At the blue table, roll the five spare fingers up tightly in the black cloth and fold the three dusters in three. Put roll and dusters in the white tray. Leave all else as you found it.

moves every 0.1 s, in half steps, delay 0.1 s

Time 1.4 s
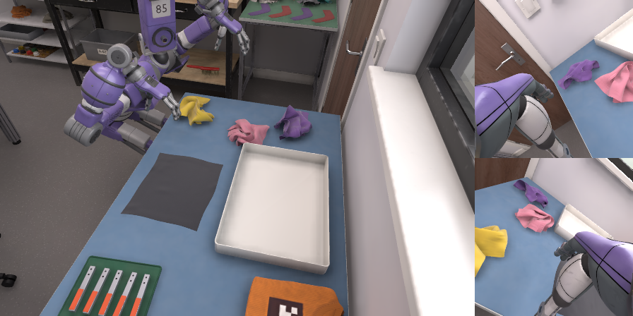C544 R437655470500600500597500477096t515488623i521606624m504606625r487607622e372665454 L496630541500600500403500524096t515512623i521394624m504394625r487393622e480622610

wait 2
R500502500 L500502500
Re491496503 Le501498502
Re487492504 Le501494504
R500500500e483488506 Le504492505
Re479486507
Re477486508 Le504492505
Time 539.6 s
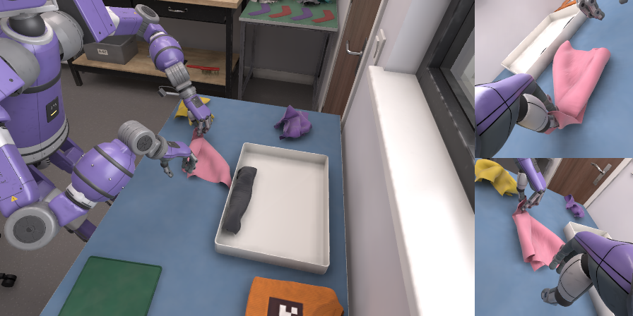C544 R458669412500600500575500567036t515522624i521572625m504573625r488573622e391645345 L467681474500600500422500563000t512453623i522449626m501449625r488453622e411609550

R501508508500492500500t500505500i500497500m500499500
R501512510500492500500t500501500i500499500m500498500
R501514510500492500500t500505499i500497499
R503512509500492500500t500499500i500501500r500499500
R503512508498492501500i500501500
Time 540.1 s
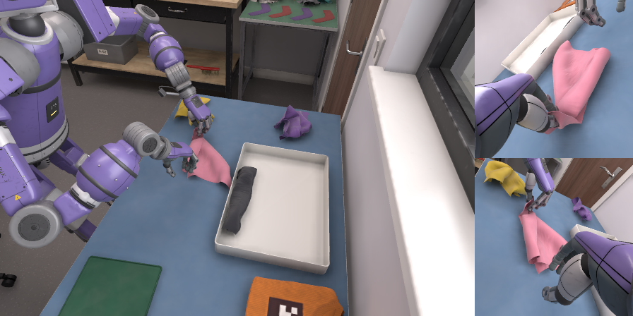C544 R458672415499600500569501572030t515525624i521569625m504571625r488572622e393645346 L467681474500600500422500563000t512453623i522449626m501449625r488453622e411609550

R503512508498492501500t500499500
R503514508500494500500t500499500
R500514506500496500500
R500514506500496500500
R502516506
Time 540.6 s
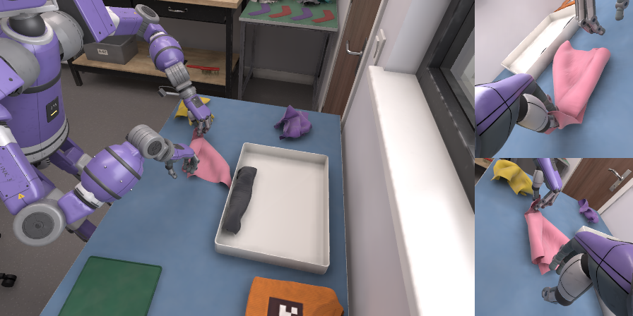C544 R458675417499600499565502576032t515524624i521571625m504571625r488571622e394646348 L467681474500600500422500563000t512453623i522449626m501449625r488453622e411609550

R501516504501498502500t500504500i500498500m500499500
R499516504t500500501i500499500
R501516502t500499500
R501518502
R501520502
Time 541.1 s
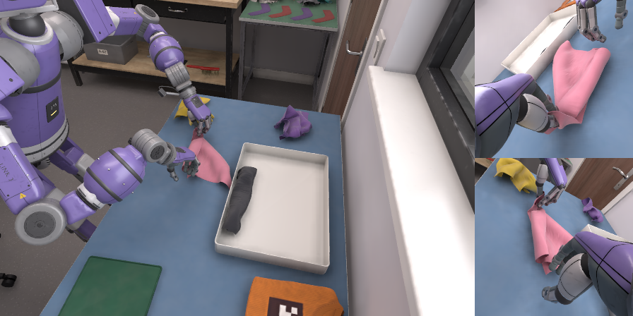C544 R459680418498600499564502577030t515524624i521569625m504570625r488571622e393647349 L467681474500600500422500563000t512453623i522449626m501449625r488453622e411609550

R501520502
R502518499
R503514501
R504510507
R508508510
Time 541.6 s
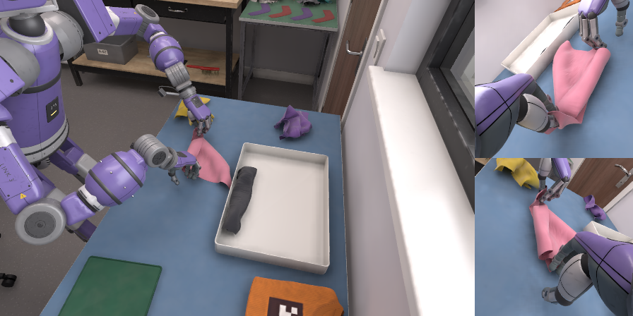C544 R459684418498600499564502577031t515523624i521569625m504570625r488571622e392648350 L467681474500600500422500563000t512453623i522449626m501449625r488453622e411609550

R510504511
R511500513
R511500515
R511502513
R510500511
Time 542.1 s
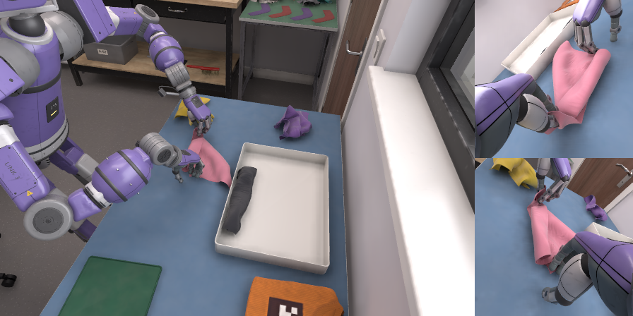C544 R462685422498600499564502577031t515523624i521569625m504570625r488571622e395649353 L467681474500600500422500563000t512453623i522449626m501449625r488453622e411609550

R509500510
R507500508
R504500505
hold
hold
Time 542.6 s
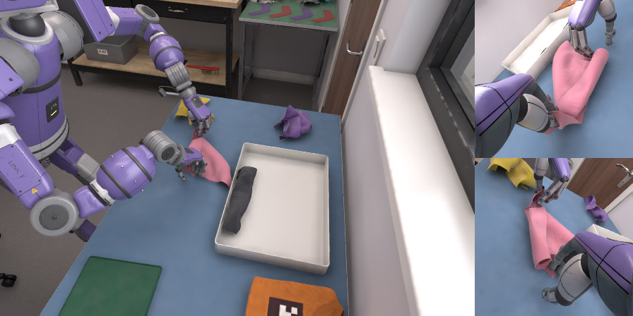C544 R464685424498600499564502577031t515523624i521569625m504570625r488571622e397649355 L467681474500600500422500563000t512453623i522449626m501449625r488453622e411609550

R500498500
hold
R500494500
R502492499
R502494499
hold
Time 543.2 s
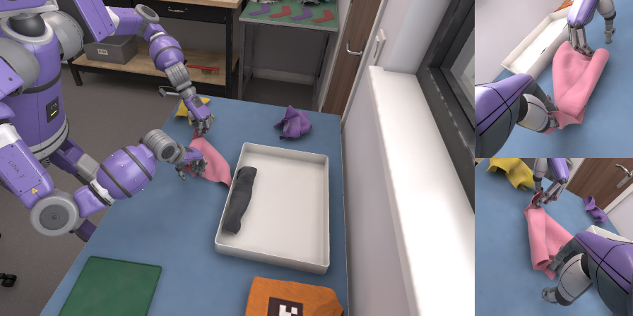C544 R464684424498600499564502577031t515523624i521569625m504570625r488571622e397648355 L467681474500600500422500563000t512453623i522449626m501449625r488453622e411609550

R500498500500498500500
hold
R500500500500498500500
R500502500500496500500
hold
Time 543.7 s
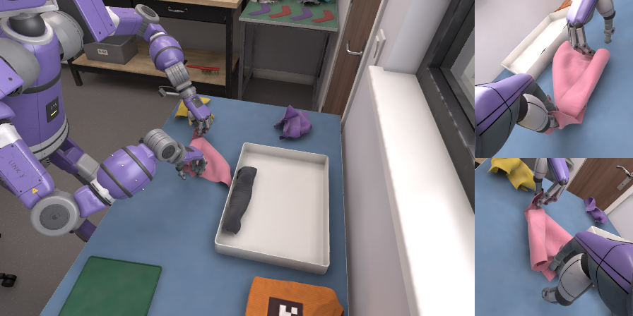C544 R464684424498600499563502578031t515523624i521569625m504570625r488571622e397648355 L467681474500600500422500563000t512453623i522449626m501449625r488453622e411609550

R501500502500496500500
R501500502500496500500
R501500502500494500500
R500500500500494500500
R500500500499494498500
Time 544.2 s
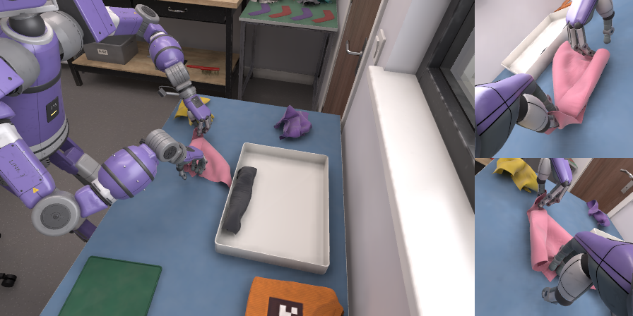C544 R464684424499600499559502580031t515523624i521569625m504570625r488571622e398648355 L467681474500600500422500563000t512453623i522449626m501449625r488453622e411609550

R501500502499496498500
R501500502500494500500
R501500502500494500500
R503500501500494500500
R501500502500494500500
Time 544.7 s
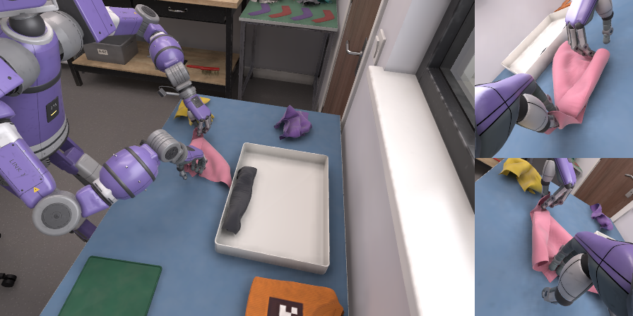C544 R464684424499600498555502583031t515523624i521569625m504570625r488571622e399647355 L467681474500600500422500563000t512453623i522449626m501449625r488453622e411609550

R501500502500494500500
R501500502500494500500
R501500504500494500500
R501500504500496500500
R501500502500496500500
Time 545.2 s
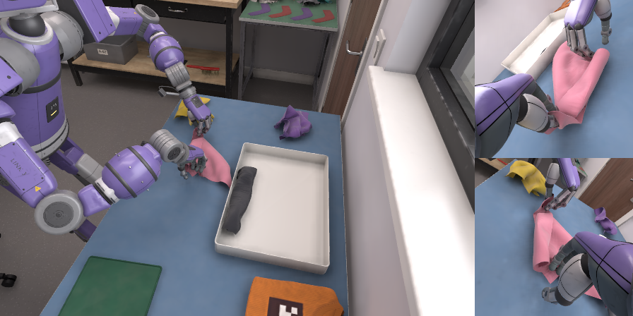C544 R464684425499600498551502586031t515523624i521569625m504570625r488571622e400646355 L467681474500600500422500563000t512453623i522449626m501449625r488453622e411609550

R501500502500496500500
R501500502500496500500
R501500504500496500500
R503500503500496500500
R503500503
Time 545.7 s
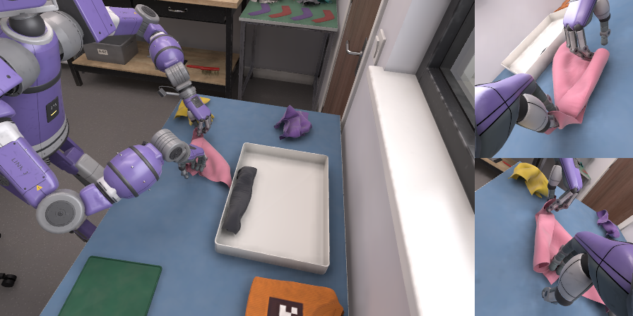C544 R465684426500600498547502588031t515523624i521569625m504570625r488571622e401646356 L467681474500600500422500563000t512453623i522449626m501449625r488453622e411609550

R501500504500498500500
R501500504
R501500504
R502500506
R503500508
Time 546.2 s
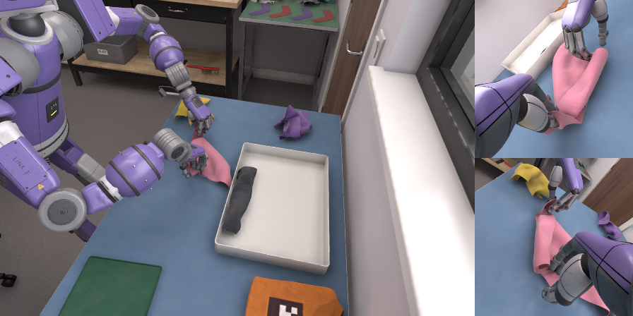C544 R465684427500600498546502589031t515523624i521569625m504570625r488571622e402646356 L467681474500600500422500563000t512453623i522449626m501449625r488453622e411609550

R503500508
hold
hold
R500502500
Ri500501500
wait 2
R502500499t500499500i500502500m500502500r500501500
R501500497t500497500i500505500m500504500r500503500
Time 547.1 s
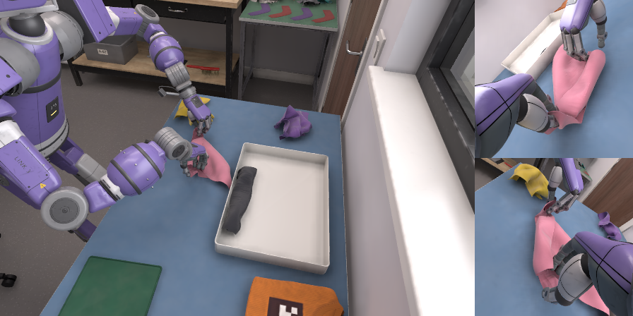C544 R466684428500600498546502589031t515523624i521570625m504570625r488571622e403646357 L467681474500600500422500563000t512453623i522449626m501449625r488453622e411609550

R502500493t500496500i500506500m500504500r500504500
R501500491i500505501
R501500491t500495500i500506500m500504500r500504500
R502500493i500505500
R501502497
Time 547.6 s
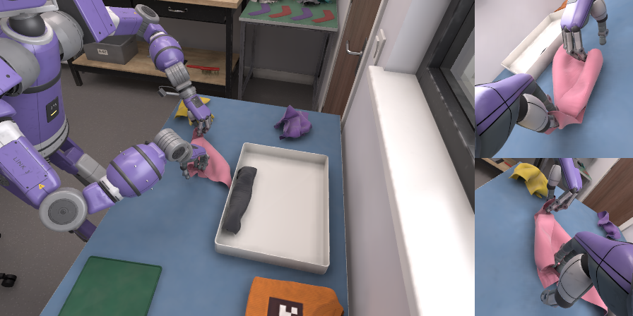C544 R466684426500600498546502589044t515518624i521578625m504576625r488576622e403645356 L467681474500600500422500563000t512453623i522449626m501449625r488453622e411609550

Rt500499500i500499500
R500506500
R500508500i500497500
R500510500
R498510501
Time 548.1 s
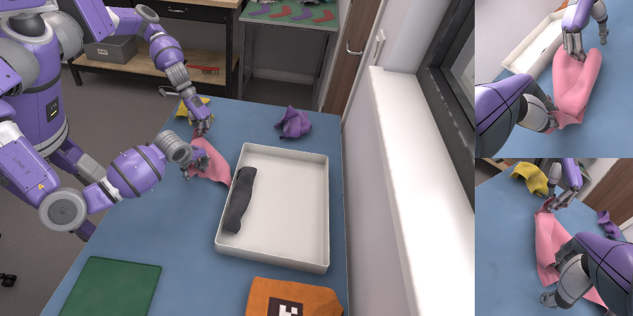C544 R466685426500600498546502589046t515516624i521578625m504577625r488578622e402646356 L467681474500600500422500563000t512453623i522449626m501449625r488453622e411609550

R497510499
hold
R500504500
hold
hold
Rm500501501
hold
Rr499500499
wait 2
Ri500501500
hold
Rm500502500r500500501
R500504500t500503500i500498500m500498500r501498501
R501504502t500505500i500495500m500496500r501495500
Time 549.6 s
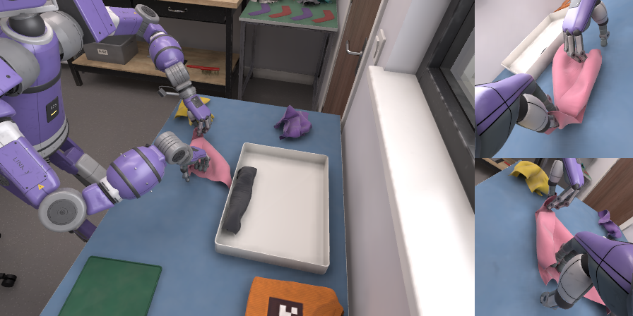C544 R466686426500600499546501589046t515516624i521577625m504577625r487578621e402646357 L467681474500600500422500563000t512453623i522449626m501449625r488453622e411609550

R501504504
R501504504t500504500i500495500m500496500r500495500
R501504504t500504500i500495500m500496500r500496500
R501504504i500495500m500496500r500496500
R503504503t500504500i500495500m500496500r500495500
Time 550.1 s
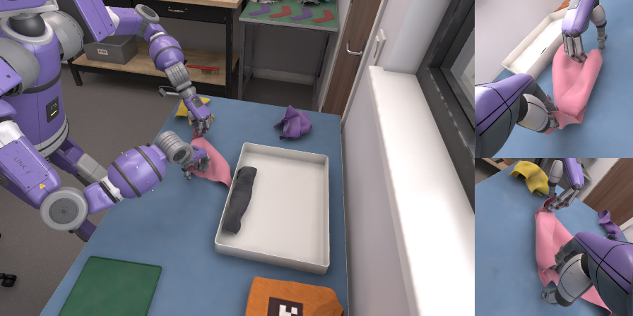C544 R467686427500600499546501589034t515522624i521571625m504571625r488572621e402646357 L467681474500600500422500563000t512453623i522449626m501449625r488453622e411609550

R503504503t500504500i500495500m500496501
R502504506t500504500i500495500m500496501r500496500
R502504506t500504500i501495500m500496500r500495500
R501506504t500504500i501495500m500495500
R501506504t500504500i500495500m500496500r500496500
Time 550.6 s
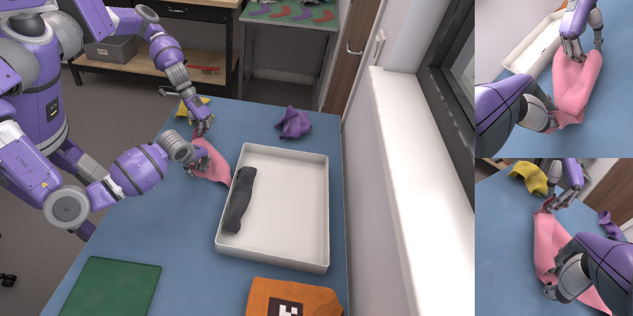C544 R468686429500600499546501589022t515528624i521564625m504565625r488565621e403646359 L467681474500600500422500563000t512453623i522449626m501449625r488453622e411609550

R501504504t500504500i500495500m500496501r500495500
R501506504t500504500i500494500m500496500
R501506504t500504500i500494500m500496500r500495500
R501506504t500505500i500494500m500496500r500495500
R501506504t500505500i500493499m500496500r500495500
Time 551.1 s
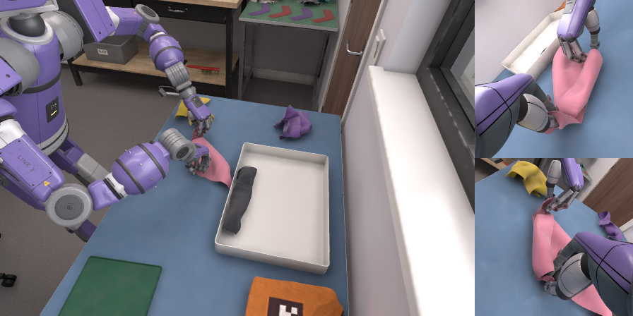C544 R468686430500600499546501589009t515533624i521556626m504558625r488559622e404646360 L467681474500600500422500563000t512453623i522449626m501449625r488453622e411609550

R501504502t500505500i500493499m500496501r500495500
Rt500507499i500496499m500496500r500495500
Rt501503499i500498499m500495500r500495500
Rm500495500r500495500
Rm500495500r500496500
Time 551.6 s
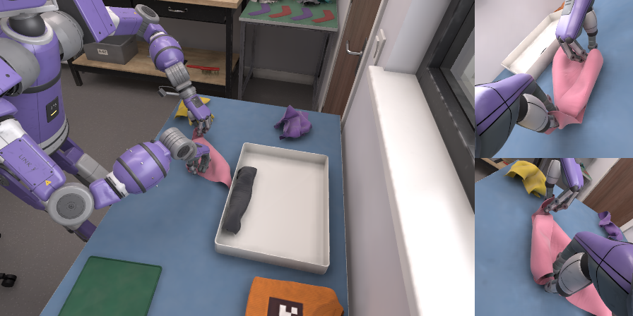C544 R469686431500600498546501589003t514534626i521553626m504552625r488551622e405646361 L467681474500600500422500563000t512453623i522449626m501449625r488453622e411609550

Rt501511497i500494498m500499499
Rt503526491i499487495m500496497
Rt505538482i498479490m501492495
Rt507541478i497476488m501490494
R500504500
